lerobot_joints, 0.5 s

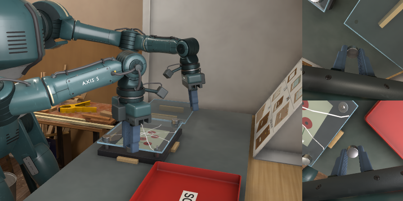R joints 64 27 -59 82 64 -103 -9, 530 -158 83, 1 0 -100, 81 -58 0, 24. L joints 76 31 -74 64 71 -84 56, 620 227 86, 17 -1 -99, -41 91 -8, 24. Torso joints 418. Base. Camera 810 -882 431, -29 91 -28, 95 31 2
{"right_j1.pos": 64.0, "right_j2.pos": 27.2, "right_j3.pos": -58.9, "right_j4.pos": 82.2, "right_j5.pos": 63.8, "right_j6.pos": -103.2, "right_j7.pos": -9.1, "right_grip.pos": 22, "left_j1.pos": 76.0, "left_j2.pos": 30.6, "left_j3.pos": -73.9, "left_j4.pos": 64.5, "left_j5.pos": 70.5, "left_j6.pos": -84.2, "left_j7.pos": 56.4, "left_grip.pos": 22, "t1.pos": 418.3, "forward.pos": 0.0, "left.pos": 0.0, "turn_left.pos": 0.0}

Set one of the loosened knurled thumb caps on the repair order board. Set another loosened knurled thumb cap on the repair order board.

{"right_j1.pos": 56.2, "right_j2.pos": 25.8, "right_j3.pos": -53.9, "right_j4.pos": 81.0, "right_j5.pos": 56.9, "right_j6.pos": -102.4, "right_j7.pos": 33.1, "right_grip.pos": 0, "left_j1.pos": 76.1, "left_j2.pos": 17.9, "left_j3.pos": -75.5, "left_j4.pos": 36.0, "left_j5.pos": 74.1, "left_j6.pos": -85.5, "left_j7.pos": 20.6, "left_grip.pos": 0, "t1.pos": 418.4, "forward.pos": -0.2, "left.pos": -0.1, "turn_left.pos": 0.0}
